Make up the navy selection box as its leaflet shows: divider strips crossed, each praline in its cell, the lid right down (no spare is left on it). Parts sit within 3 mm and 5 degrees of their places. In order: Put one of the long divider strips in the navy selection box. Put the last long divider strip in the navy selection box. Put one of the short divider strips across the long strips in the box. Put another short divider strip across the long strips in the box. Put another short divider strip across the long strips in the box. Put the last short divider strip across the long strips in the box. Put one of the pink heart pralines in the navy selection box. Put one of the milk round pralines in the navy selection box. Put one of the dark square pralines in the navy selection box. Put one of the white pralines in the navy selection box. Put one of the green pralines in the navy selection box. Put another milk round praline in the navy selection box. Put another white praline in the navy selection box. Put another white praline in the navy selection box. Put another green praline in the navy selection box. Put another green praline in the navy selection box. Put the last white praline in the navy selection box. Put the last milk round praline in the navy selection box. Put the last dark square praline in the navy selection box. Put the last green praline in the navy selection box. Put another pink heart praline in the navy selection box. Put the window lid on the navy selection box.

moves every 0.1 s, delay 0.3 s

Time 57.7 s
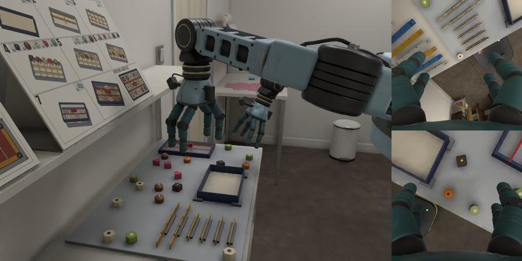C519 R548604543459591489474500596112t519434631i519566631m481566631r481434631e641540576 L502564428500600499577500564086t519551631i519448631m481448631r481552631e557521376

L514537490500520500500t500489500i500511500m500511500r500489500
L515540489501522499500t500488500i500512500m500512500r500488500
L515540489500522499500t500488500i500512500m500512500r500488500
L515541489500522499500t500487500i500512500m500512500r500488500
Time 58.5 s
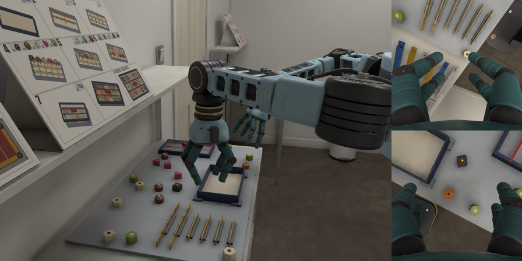C519 R548604543459591489474500596112t519434631i519566631m481566631r481434631e641540576 L510585423500600500597500523032t519522632i519474632m481474632r481526632e559531364

L512537490500518500500t500492497i500512496m500512496r500488496e503511493
L509531493500514500500t500498500i500503499m500503499r500497499
L507525495500509500500t500494498i500510496m500510496r500490496
L504516497500505500500t500504502i500496502m500496502r500504502
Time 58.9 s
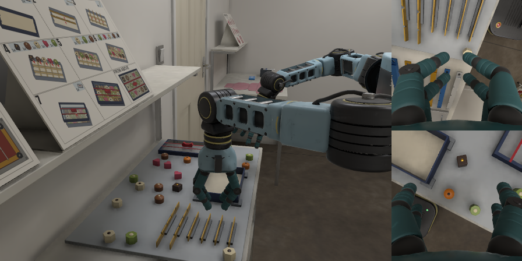C519 R548604543459591489474500596112t519434631i519566631m481566631r481434631e641540576 L515600420500600500600500497017t519515631i519483631m481483631r481517631e561537359

Li500496502m500496502r500504502
hold
hold
hold
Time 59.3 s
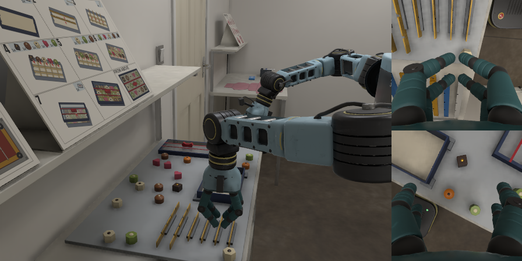C519 R548604543459591489474500596112t519434631i519566631m481566631r481434631e641540576 L517609418500600500599500484004t519510629i519491628m481490628r481510628e561540357

hold
hold
L502499499
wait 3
L501499499 B501499500
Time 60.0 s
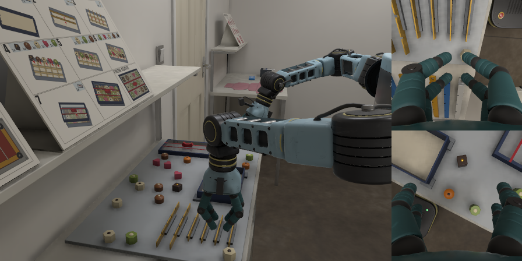C519 R548604543459591489474500596112t519434631i519566631m481566631r481434631e641540576 L517610418500600500599500483014t519515631i519485631m481485631r481515631e562540357

B507495498
B517487495
B529477492
B539469489
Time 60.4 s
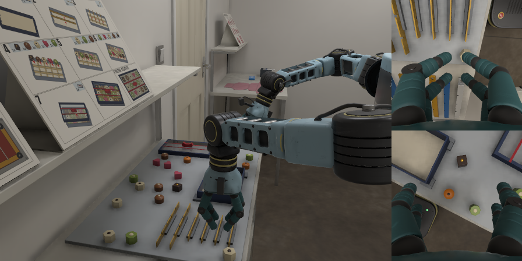C519 R548604543459591489474500596112t519434631i519566631m481566631r481434631e641540576 L517609418500600500599500483014t519515631i519485631m481485631r481515631e562540357

B545465488
B547464487
B544465488
B538470489
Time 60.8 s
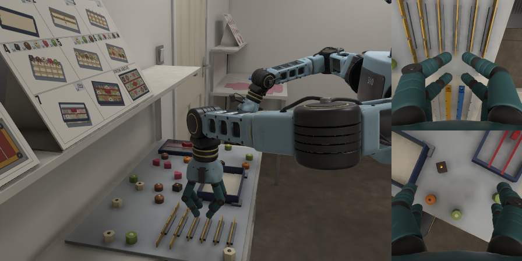C519 R539604558459591490476500597112t519434631i519566631m481566631r481434631e634540587 L505609433500600500598500481014t519515631i519485631m481485631r481515631e550540369

B528478492
B516488496
hold
hold
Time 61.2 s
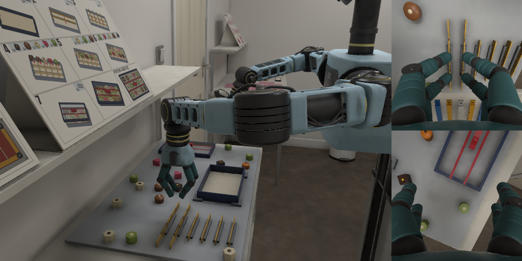C519 R528604579459591491479501598112t519434631i519566631m481566631r481434631e624540604 L489610456500600500597500477014t519515631i519485631m481485631r481515631e532540390

hold
hold
hold
hold
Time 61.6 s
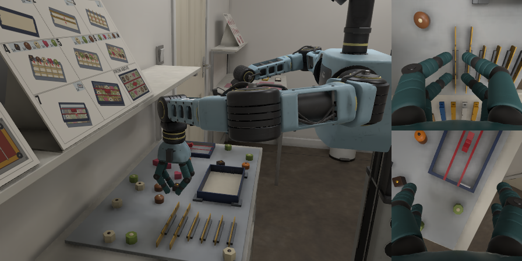C519 R527603580458591491480500598112t519434631i519566631m481566631r481434631e622540608 L488609457500600500597500477014t519515631i519485631m481485631r481515631e529540394

hold
hold
L501504498
L500511499
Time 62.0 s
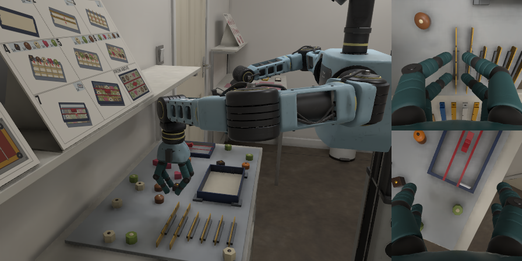C519 R526604581459591491480500598112t519434631i519566631m481566631r481434631e621540608 L488610458500600500597500477014t519515631i519485631m481485631r481515631e528540394

L500519499
L499524499
L500525498
L501523498
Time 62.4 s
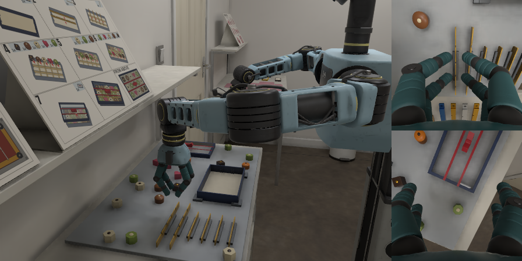C519 R526604581459591491480500598112t519434631i519566631m481566631r481434631e621540608 L488612458500600500597500477014t519515631i519485631m481485631r481515631e528540394

L501521498
L501519499
L501518499
L501516500
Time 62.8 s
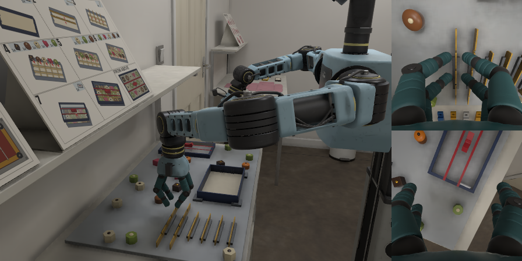C519 R526604581459591491480500598112t519434631i519566631m481566631r481434631e621540608 L488620457500600500597500477014t519515631i519485631m481485631r481515631e528544396

L501510499
L501505499
L501501499
hold
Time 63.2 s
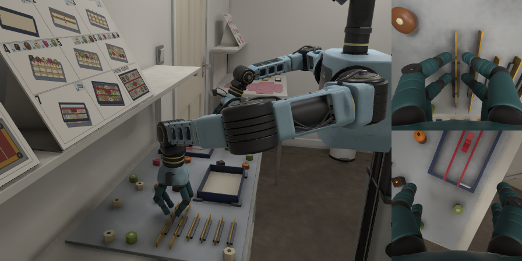C519 R526604581459591491480500598112t519434631i519566631m481566631r481434631e621540608 L487626457500600500597500477014t519515631i519485631m481485631r481515631e528546397

hold
L501500499t500495500i500504500m500504500r500496500
L501501499
Lt500495500i500504500m500504500r500496500
Lt500495500i500504500m500504500r500496500
Lt500495500i500504500m500504500r500496500
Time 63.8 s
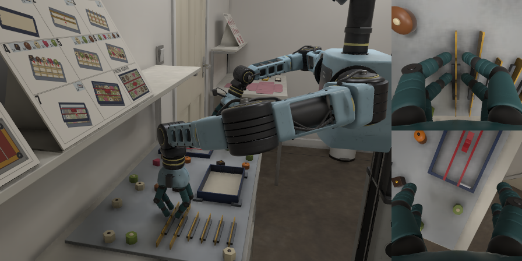C519 R526604581459591491480500598112t519434631i519566631m481566631r481434631e621540608 L487627457500600500597500477013t519514631i519485631m481485631r481515631e528547397

Lt500495500i500504500m500504500r500496500
Lt500499500i500502500m500505500r500496500
L501499500i500499500m500499500r500496500
L501493500t500493497i500509496m500508496r500493497
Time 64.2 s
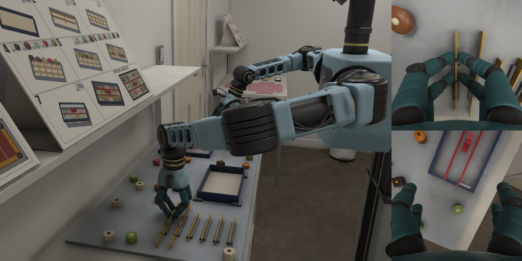C519 R526604581459591491480500598112t519434631i519566631m481566631r481434631e621540608 L487627457500600500597500477001t519508631i519490631m481490631r481510631e528547397

L502485501t500487494i500517492m500516492r500486492
L507476509t500484491i500523487m500523487r500480488
L514472521t500486492
L523475536m500521488
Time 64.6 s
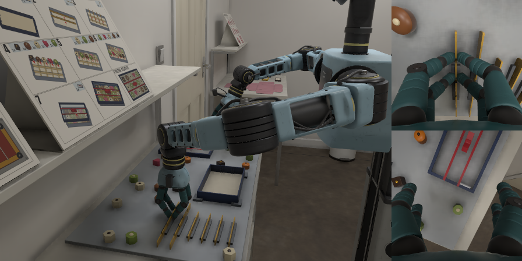C519 R526604581459591491480500598112t519434631i519566631m481566631r481434631e621540608 L488627457500600500597500477000t519506631i519491631m481491631r481507631e528547397

L530482548
L535490554e488495534
L537495557
L538498557
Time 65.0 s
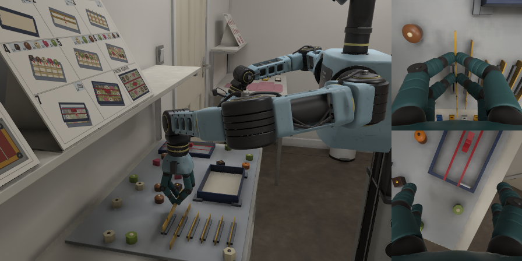C519 R526604581459591491480500598112t519434631i519566631m481566631r481434631e621540608 L491618464500600500597500477000t519505630i519492631m481493630r481506630e527544398

L538499557501500500500
L537500557
L537500556
L535501553
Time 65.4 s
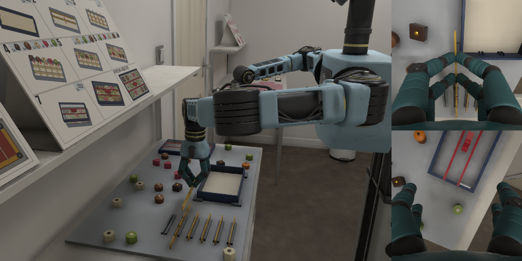C519 R526604581459591491480500598112t519434631i519566631m481566631r481434631e621541608 L503616483500600499597500477000t519505630i519492631m481493630r481506630e523543411

L532502548
L524505536
L517507524
L509506512
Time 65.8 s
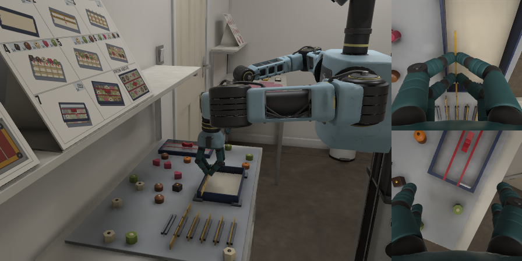C519 R526604581459591491480500598112t519434631i519566631m481566631r481434631e621540608 L515616502500600499597500477000t519505630i519492631m481493630r481506630e522545428

hold
hold
hold
hold
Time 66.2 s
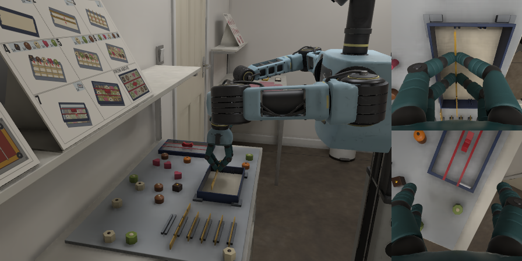C519 R526604581459591491480500598112t519434631i519566631m481566631r481434631e621540608 L522618513500600500597500477000t519505630i519492631m481493630r481506630e523547438

hold
L501500498500502500500
L501501498
L501503498500502500500
L501504498
L501506499
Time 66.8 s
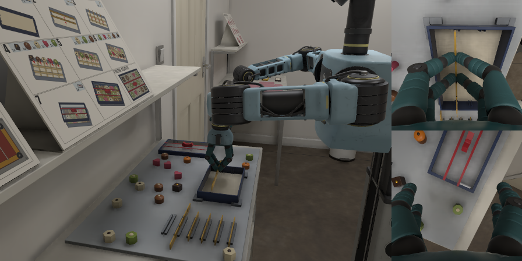C519 R526604581459591491480500598112t519434631i519566631m481566631r481434631e621540608 L522619513500600500597500477000t519505630i519492631m481493630r481506630e523547438

L501506499
L501506499
L501506499
L501506499
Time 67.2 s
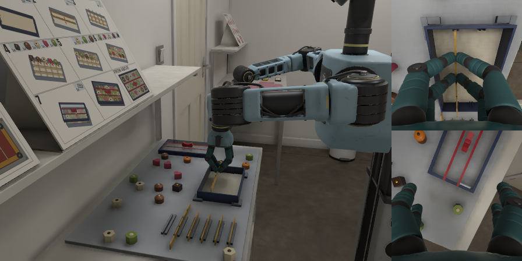C519 R526604581459591491480500598112t519434631i519566631m481566631r481434631e621540608 L522620513500600500597500475000t519505630i519492631m481493630r481506630e523547438

L501506499
L501506499
L501506498
L500506498
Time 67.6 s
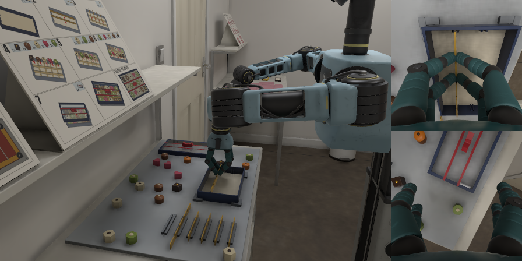C519 R526604581459591491480500598112t519434631i519566631m481566631r481434631e621540608 L522622513500600500597500475000t519505630i519492631m481493630r481506630e523549439

L500506498
L500506499
L501505499
Lt500487494i500522488
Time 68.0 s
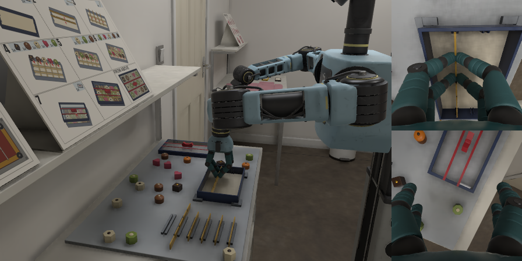C519 R526604581459591491480500598112t519434631i519566631m481566631r481434631e621540608 L522625513500600500597500475000t519505630i519492631m481493630r481506630e523550439

hold
hold
L501499499t500490495i500517491m500516492r500486492
Lt500497499i500506498m500506498r500495498
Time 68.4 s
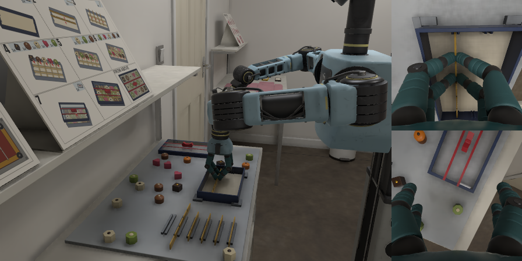C519 R526604581459591491480500598112t519434631i519566631m481566631r481434631e621540608 L522627513500600500597500475000t519505630i519492631m481493630r481506630e524551439

Lt500501500i500499500m500499500r500501500
L501498499t500503500i500497500m500497500r500503500
L501496499t500505500i500495500m500495500r500505500
L500493498t500509500i500492500m500492500r500508500
L499486496i500495500m500494500r500506500
L497479491t500504500i500498500m500497500
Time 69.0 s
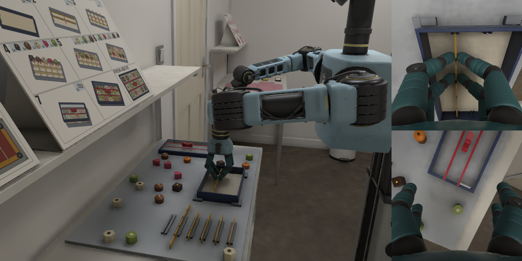C519 R526604581459591491480500598112t519434631i519566631m481566631r481434631e621540608 L522626513500600500597500475002t519507631i519489631m481490631r481508631e524551439

L491477478t500501500
L484480464
L479486452r500500501
L476491446
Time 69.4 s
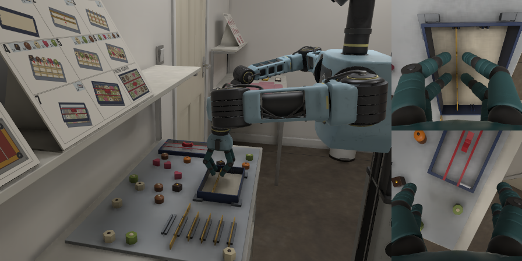C519 R526604581459591491480500598112t519434631i519566631m481566631r481434631e621540608 L522621512500600500597500475015t519515631i519484631m481484631r481514631e523549438

L475495443499499500500
L474498442
L474499442499499500500
L474500442
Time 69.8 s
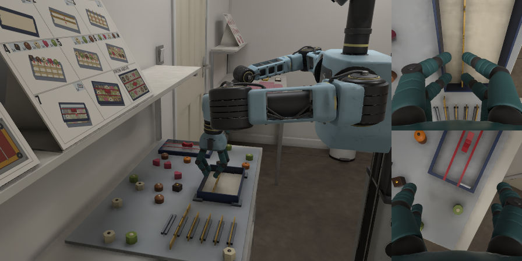C519 R526604581459591491480500598112t519434631i519566631m481566631r481434631e621540608 L514617496500600501597501475014t519515631i519485631m481484631r481515631e521545423

L474501442e513496457
L475502443500499500500e514495461
L477504447
L480506454
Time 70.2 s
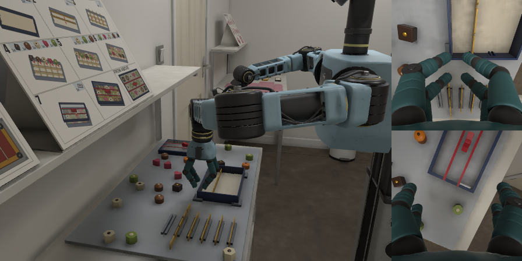C519 R526604581459591491480500598112t519434631i519566631m481566631r481434631e621541608 L505616477500600501597501476014t519515631i519485631m481484631r481515631e524543406

L485508467
L491511478
L496508489
L499505495499500500500
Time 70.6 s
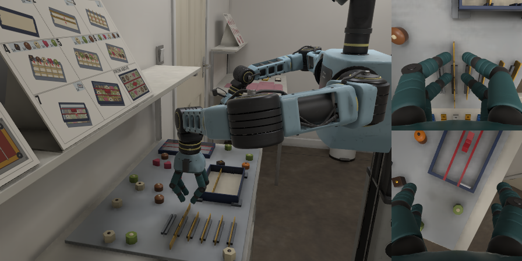C519 R526604581459591491480500598112t519434631i519566631m481566631r481434631e621540608 L497618459500600501597500477014t519515631i519485631m481484631r481515631e529542393

hold
hold
hold
L501506500
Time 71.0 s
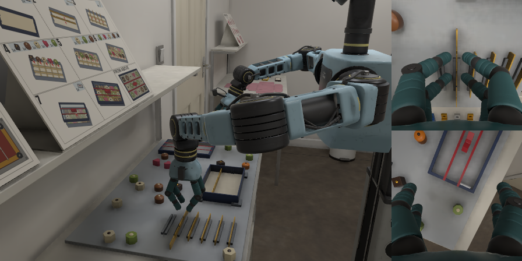C519 R526604581459591491480500598112t519434631i519566631m481566631r481434631e621540608 L495621455500600500597500477014t519515631i519485631m481484631r481515631e531543390

L501512501500499500500
L501517501
L501516500
L501511499
hold
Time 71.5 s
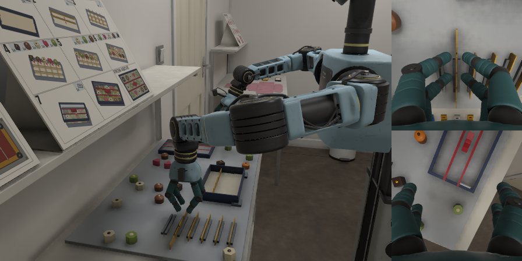C519 R526604581459591491480500598112t519434631i519566631m481566631r481434631e621540608 L496622456500600500597500477014t519515631i519485631m481484631r481515631e530544391

hold
L501500500
hold
hold
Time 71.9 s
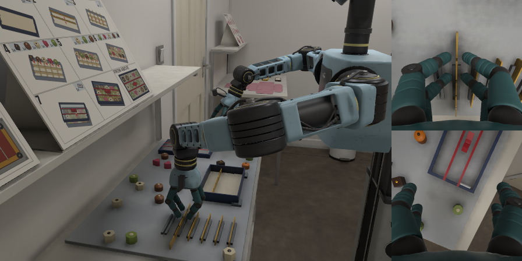C519 R526604581459591491480500598112t519434631i519566631m481566631r481434631e621540608 L496627456500600500597500478014t519515631i519485631m481484631r481515631e530546392

hold
L501500499t500495500i500505500m500504500r500494500
L501501499
Lt500495500i500505500m500504500r500494500
Lt500495500i500505500m500504500r500494500
Lt500495500i500505500m500504500r500494499
Lt500495500i500505500m500504500r500495499
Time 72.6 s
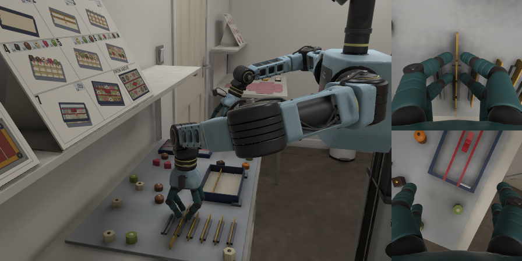C519 R526604581459591491480500598112t519434631i519566631m481566631r481434631e621540608 L496627456500600500597500478008t519512631i519488631m481487631r481511632e530546392

Lt500499500i500500499m500504500
L500499499t500496498i500506497m500505498r500494497
L500493499t500491495i500515493m500513494r500486493
L502485501t500486492i500522488m500520489r500478488
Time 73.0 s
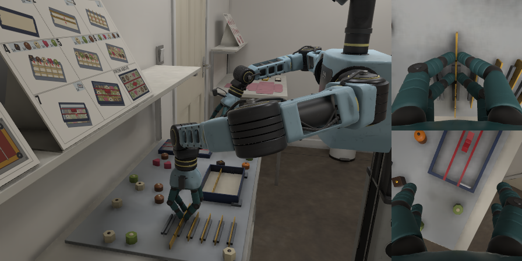C519 R526604581459591491480500598112t519434631i519566631m481566631r481434631e621540608 L496627456500600500597500478000t519507632i519491632m481490631r481507632e530546392

L508476510t500486492i500523487m500520488r500477486
L515472521i500522488
L525476536r500479488
L532482548t500487493m500520489
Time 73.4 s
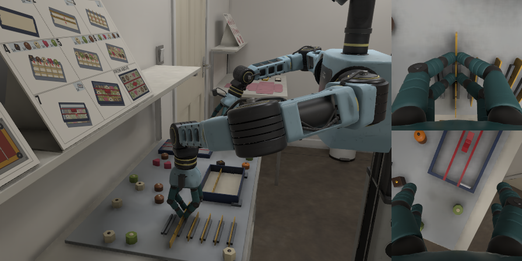C519 R526604581459591491480500598112t519434631i519566631m481566631r481434631e621540608 L496625456500600500597500478000t519506631i519492631m481492631r481505631e530545392

L537490554
L538495557e485500543
Re498499500 L539498557e486500548
L539499557
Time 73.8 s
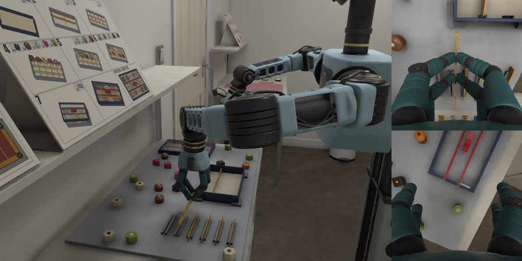C519 R526604581459591491480500598112t519434631i519566631m481566631r481434631e621540608 L502617466500600500597500478000t519505630i519492631m481492630r481505631e527543396

L539500556
L538500556
L536501553
L533502548
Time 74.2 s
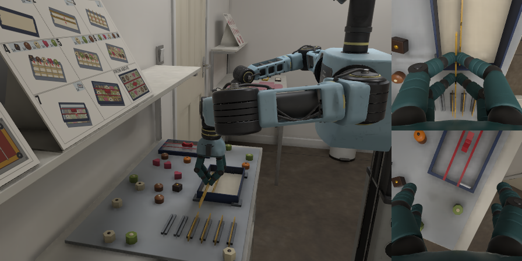C519 R526604581459591491480500598112t519434631i519566631m481566631r481434631e621540608 L515616486500600499597500478000t519505630i519492631m481492630r481505631e523543412

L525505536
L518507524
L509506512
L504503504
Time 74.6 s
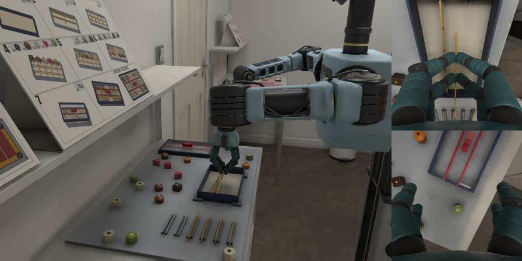C519 R526604581459591491480500598112t519434631i519566631m481566631r481434631e621540608 L527616505500600499597500478000t519505630i519492631m481492630r481505631e522545431

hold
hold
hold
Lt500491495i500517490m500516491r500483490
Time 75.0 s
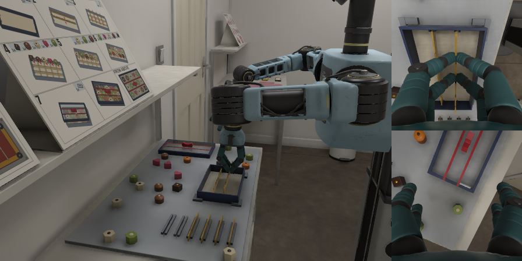C519 R526604581459591491480500598112t519434631i519566631m481566631r481434631e621540608 L532619512500600500597500478000t519505630i519492631m481492630r481505631e523547438

Lt500499498i500507495m500507496r500494495
Lt500508501i500495500m500496500r500507500
Lt500510502i500491501m500492501r500511501
hold
Lt500505501
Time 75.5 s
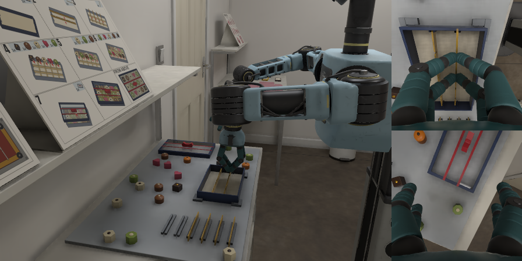C519 R526604581459591491480500598112t519434631i519566631m481566631r481434631e621540608 L532619512500600500597500478000t519506629i519494630m481493630r481505630e523547437

hold
hold
hold
hold
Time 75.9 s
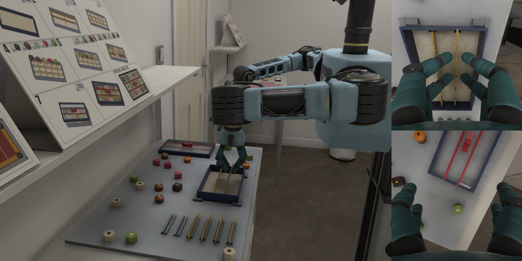C519 R526604581459591491480500598112t519434631i519566631m481566631r481434631e621540608 L532619512500600500597500478014t519515631i519486631m481486631r481515631e523547437

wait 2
L501501500503501499500
L500502500506502499500
L500504499509502498500
L500506498509501498500
L500506498508501498500
L500506498
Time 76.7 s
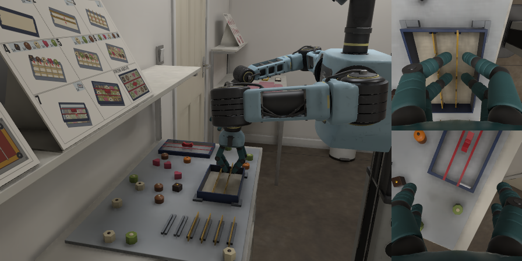C519 R526604581459591491480500598112t519434631i519566631m481566631r481434631e621540608 L532619512501600504597500476014t519515631i519485631m481485631r481515631e523547436

L501504499503500499500
hold
L501500499
hold
